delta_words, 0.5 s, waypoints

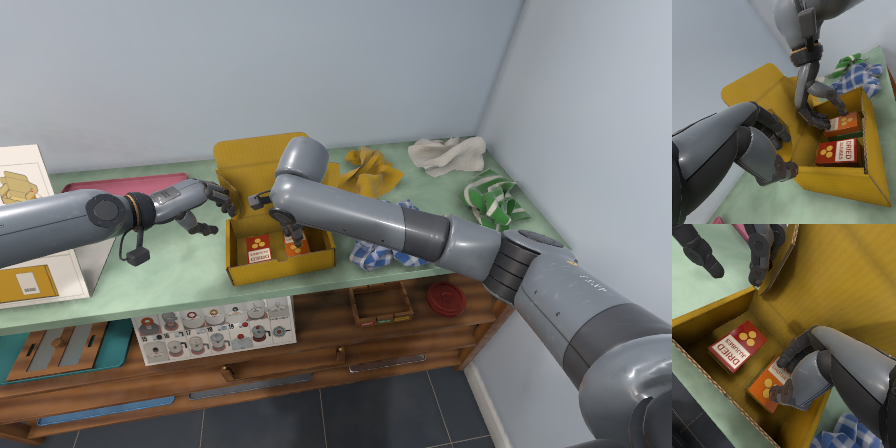R -91 520 455, 10 97 -23, -42 25 88, 30, tips 17 22 124, 25 68 124, 6 70 124, -15 72 121. L -233 461 444, 30 89 33, -59 45 -67, 30, tips 16 -23 124, 26 -71 125, 6 -68 124, -15 -71 121. Base. Camera 1395, 0 73 68, 100 0 0

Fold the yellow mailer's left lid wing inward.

R right 2 down 8 near 1 tipnear 1 tipright 1 open 5t500500500i501509502m500502501r500499501 L right 20 up 1 away 28 tipaway 1 ccw 9 tipright 1 open 2t500500500i500501500m500496502r500499501 B500500500
